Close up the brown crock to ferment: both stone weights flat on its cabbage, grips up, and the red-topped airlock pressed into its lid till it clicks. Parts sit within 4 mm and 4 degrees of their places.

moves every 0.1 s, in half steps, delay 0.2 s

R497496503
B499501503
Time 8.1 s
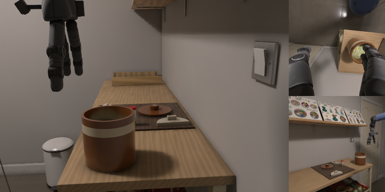C513 R453518391499600500490500600152t500408677i515590678m485590678e359403343

B496504512
B492507525
R496496505 B488510537
B484513548
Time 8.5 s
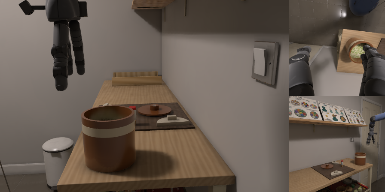C513 R455518396499600501488499599152t500408677i515590678m485590678e360403344

B481516559
B478518568
B475520574
B474521578
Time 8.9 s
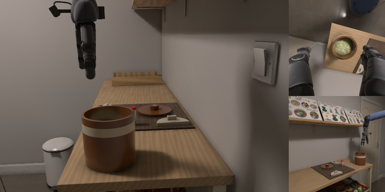C513 R460518428499600501473499596152t500408677i515590678m485590678e373403360

B473522580
B473522580
B474521578
B476520574
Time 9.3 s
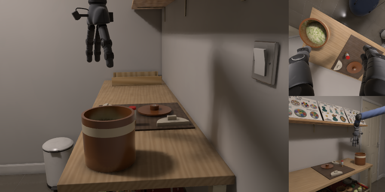C513 R459518476499600500452499588152t500408677i515590678m485590678e389403390

B478518567
B480516559
B484514549
B488511538
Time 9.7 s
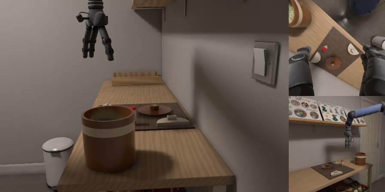C513 R449518519499600500435500576152t500408677i515590678m485590678e398403422

B492507525
B496503512
hold
hold
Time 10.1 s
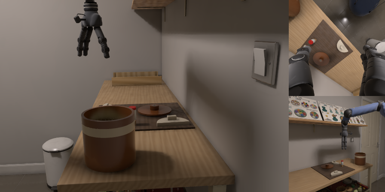C513 R441518539499600500428500570152t500408677i515590678m485590678e400403440

hold
hold
R512502492500494500500t500502500i500498500m500498500
R531508482498488499500t500511500i500489500m500489500
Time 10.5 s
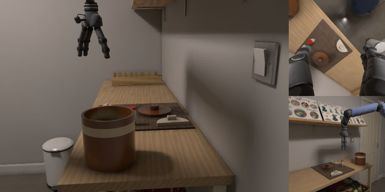C513 R441518539499600500428499569152t500408677i515590678m485590678e400403440

R542516478498478499500t500512500i500488500m500488500
R541518480498468499500t500510499i500489499m500489499
R537520484497462500500t500508499i500490499m500490499
R536520486498462499500t500506500i500489500m500489500
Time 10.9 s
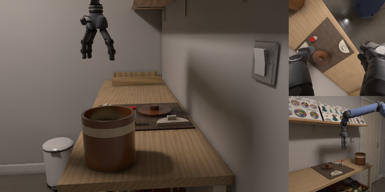C513 R448521535499600499420500560137t500419677i515579679m485579679e401404440

R534522487497462497500t500506500i500488500m500488500
R534522484497464497500t500507500i500488500m500488500
R534522487497464497500t500507500i500488500m500488500
R534522487500462497500t500508500i500488500m500488500
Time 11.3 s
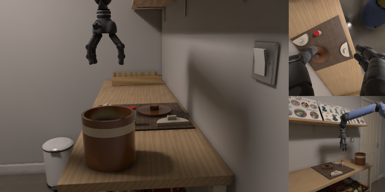C513 R456526532500600497407500536115t500428677i515565678m485565678e402404443

R534522487500462497500t500508500i500488500m500488500
R534524487500462497500t500509500i500488500m500488500
R533524489498464496500t500509500i500488500m500488500
R533524489498462496500t500510500i500488500m500488500
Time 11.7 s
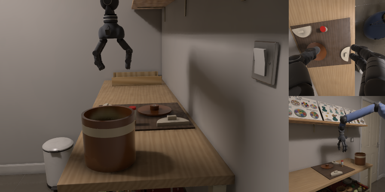C513 R464532529501600497400501509091t500437677i515550678m485550678e404405446

R533522489497462497500t500510500i500488500m500488500
R535522490500462497500t500511500i500488500m500488500
R533522489500464497500t500512500i500495500m500495500
R534524487500464497500t500512500i500495500m500495500
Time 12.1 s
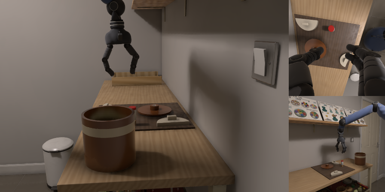C513 R472537527503600496402502481064t500449677i515536678m485536678e405405450

R534524487498462496500t500512500i500497500m500497500
R533524489500462497500t500504500i500499500m500499500
R533524492500462497500t500507498i500492498m500492498
R533524489500464497500t500504500i500499500m500499500
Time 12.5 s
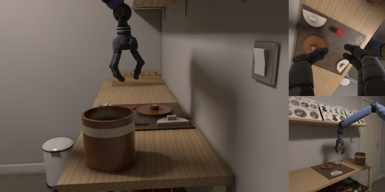C513 R480543525505600497411503455044t500464677i515530678m485530678e407407453

R533524489501462496500t500508498i500495499m500495499
R536522488501462496500t500519495i500487497m500487497
R533524489500462497500t500502500i500499500m500499500
R535524490500464497500t500495502i500506501m500506501
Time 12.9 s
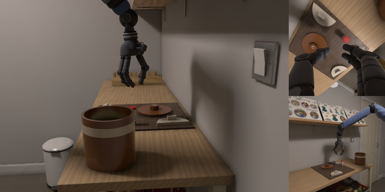C513 R488549522507600499426505433032t500471675i515525677m485525677e409408456

R535524490501464496500t500491503i500509502m500509502
R535522490501462496500
R535522490503462497500
R535522490501462498500
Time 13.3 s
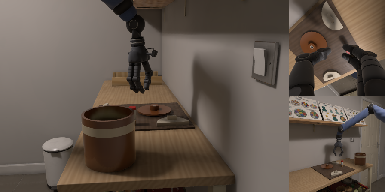C513 R496555520509600501447505415034t500471676i515527678m485527678e412411459

R535524490500462497500
R536522491501462496500
R533522492503464497500
R535522490503464497500
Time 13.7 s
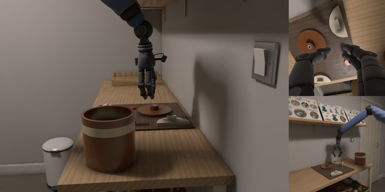C513 R504561518509600504473506404035t500470676i515528678m485528678e414414462

R537524490503462497500
R541524492503464497500
R547528490501470498500
R556530490501480498500
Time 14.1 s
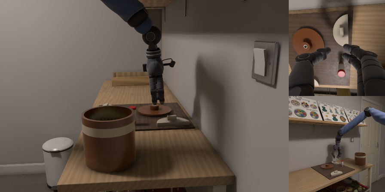C513 R513566517508599508500508400035t500470676i515528678m485528678e418418465

R549526492501490498500
R535518493
R517504496
R503498500
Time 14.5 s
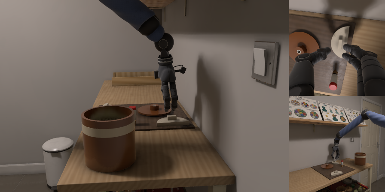C513 R524573515507599510513509401035t500470676i515528678m485528678e423427470

R496494502
hold
hold
hold
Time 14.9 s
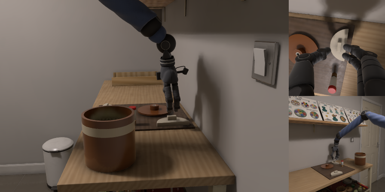C513 R525573515508599510512509401035t500470676i515528678m485528678e424428471

R497494500
R495492503
hold
hold
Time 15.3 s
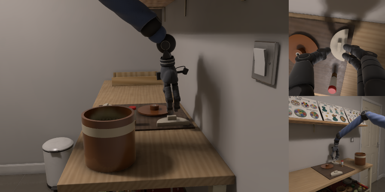C513 R525573515508599510512509401035t500470676i515528678m485528678e424428471

hold
R500508494t500504500i500496500m500496500e513526500
R502522491e517536501
R502534491500498500500t500504500i500496500m500496500e519540506
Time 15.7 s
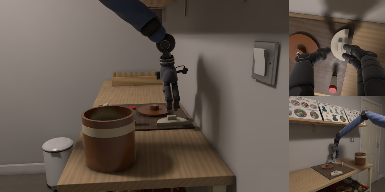C513 R525573515508599510512509401035t500470676i515528678m485528678e423428471

R500534494t500504500i500496500m500496500e519540508
R498530496t500504500i500496500m500496500e516536506
R497518497t500504500i500496500m500496500e513530506
R496506499t500504500i500496500m500496500e510522506
